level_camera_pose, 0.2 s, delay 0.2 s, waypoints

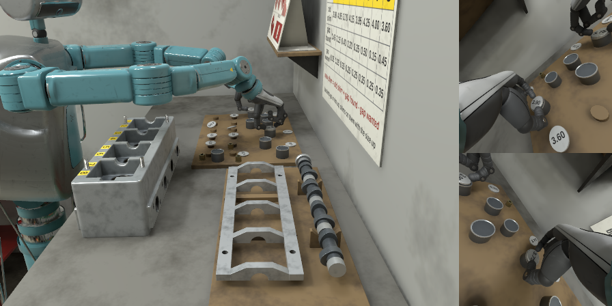R 109 395 1151, 3 100 1, 94 -3 33, 15, tips 17 26 107, 17 66 108, 6 45 63. L 64 395 1359, 12 99 -4, -99 13 1, 14, tips 17 -27 106, 17 -67 108, 6 -45 63. Base. Camera 430, -2 38 93, 100 4 0
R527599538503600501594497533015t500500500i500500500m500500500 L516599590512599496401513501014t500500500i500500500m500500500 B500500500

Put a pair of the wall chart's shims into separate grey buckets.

R527598538503600501594497533022t499494500i499506500m500499503 L516598590512599496401512501018t500503500i500496500
